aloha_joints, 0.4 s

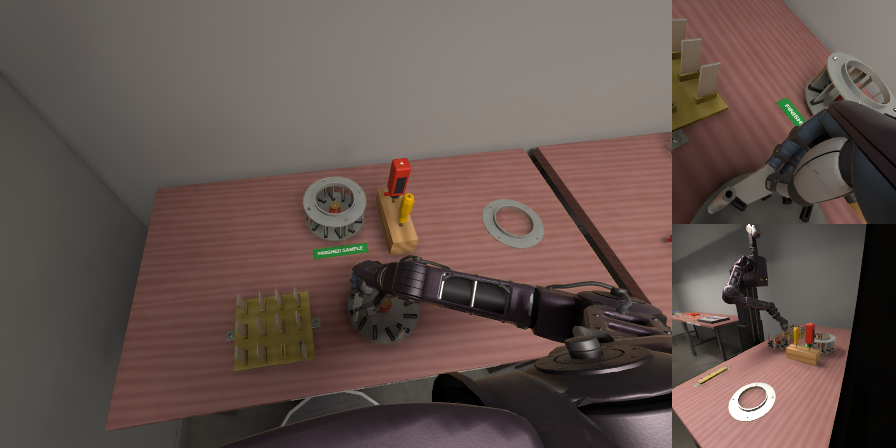R joints 15 50 -61 109 19 -44 51, 362 -134 116, -12 13 -98, 95 29 -8, 0, tips 12 34 104, 19 46 105, 5 45 105, -9 36 47, -18 35 42. Torso joints 908. Base. Head -14 56. Camera 119 -19 797, 54 -13 -83, -23 -97 0
[0.263, 0.877, -1.061, 1.906, 0.330, -0.761, 0.897, 0.00, 0.012, 0.034, 0.104, 0.019, 0.046, 0.105, 0.005, 0.045, 0.105, -0.009, 0.036, 0.047, -0.018, 0.035, 0.042, 0.908, 0.000, 0.000, 0.000, -0.236, 0.986]

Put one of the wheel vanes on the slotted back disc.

[0.269, 0.861, -1.080, 1.844, 0.345, -0.698, 0.859, 0.00, 0.013, 0.047, 0.099, 0.019, 0.039, 0.102, 0.004, 0.038, 0.102, -0.009, 0.036, 0.047, -0.018, 0.035, 0.042, 0.908, 0.000, 0.000, 0.000, -0.236, 0.986]
